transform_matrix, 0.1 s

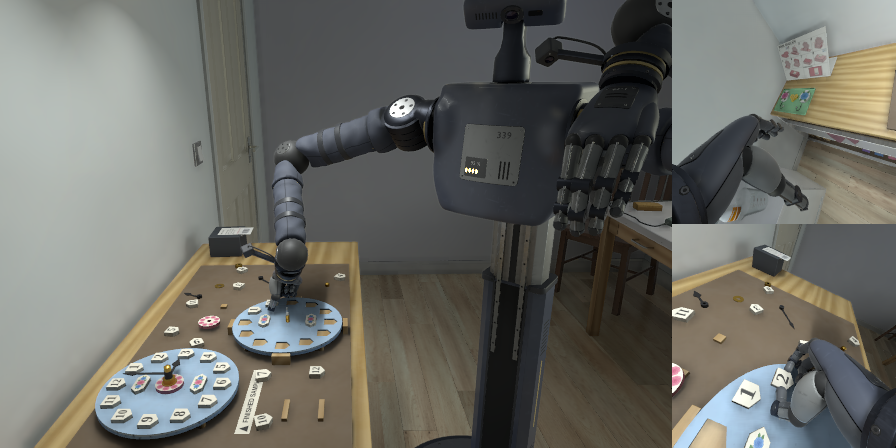R 328 -462 35, 19 -22 -96, -77 -64 0, 13, tips 17 27 107, 17 66 108, 6 45 63, -10 43 56, -22 42 51. L 475 268 456, 0 0 -100, -100 0 0, 96, tips 15 12 123, 21 -106 124, 4 -106 125, -12 -107 122, -28 -104 102. Base. Camera 1042 403 607, -71 -64 -30, -66 75 -2
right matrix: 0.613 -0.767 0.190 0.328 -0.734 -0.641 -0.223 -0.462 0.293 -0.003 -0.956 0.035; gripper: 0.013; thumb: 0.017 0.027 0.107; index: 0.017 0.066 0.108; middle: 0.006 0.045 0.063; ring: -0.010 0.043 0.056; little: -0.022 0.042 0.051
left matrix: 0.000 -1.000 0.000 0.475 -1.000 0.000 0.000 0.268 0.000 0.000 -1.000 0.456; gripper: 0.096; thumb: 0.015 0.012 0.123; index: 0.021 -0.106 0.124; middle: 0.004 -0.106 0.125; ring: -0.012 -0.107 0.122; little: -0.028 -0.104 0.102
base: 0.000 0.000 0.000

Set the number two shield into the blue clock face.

right matrix: 0.613 -0.767 0.190 0.328 -0.734 -0.641 -0.223 -0.462 0.293 -0.003 -0.956 0.034; gripper: 0.011; thumb: 0.017 0.027 0.106; index: 0.017 0.065 0.108; little: -0.021 0.041 0.051
